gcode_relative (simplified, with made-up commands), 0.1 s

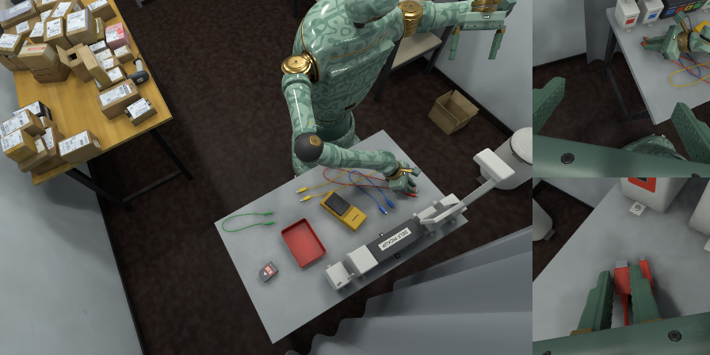R 608 -37 20, 50 48 -72, 71 -70 3, 18. L 406 225 363, 54 -37 -75, -53 -85 4, 110. Base. Camera 794 -640 1104, -43 12 -90, 47 87 -11

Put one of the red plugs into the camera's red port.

T1 G91 G1 X-0.7 Y0.4 Z-0.2
